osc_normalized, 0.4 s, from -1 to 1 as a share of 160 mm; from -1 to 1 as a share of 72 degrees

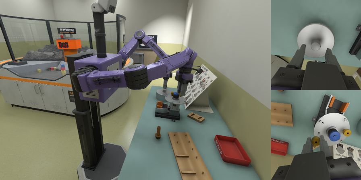R 565 -36 196, -1 0 -100, -50 87 0, 23. L 469 261 116, 0 0 -100, 0 -100 0, 57. Base. Camera 466 -782 507, -22 89 -40, 97 24 2

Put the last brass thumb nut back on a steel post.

[0.006, 0.041, -0.003, 0.005, -0.002, 0.103, 1.00, 0.000, 0.000, 0.000, 0.000, 0.000, 0.000, -0.22, 0.000, 0.000, 0.000]
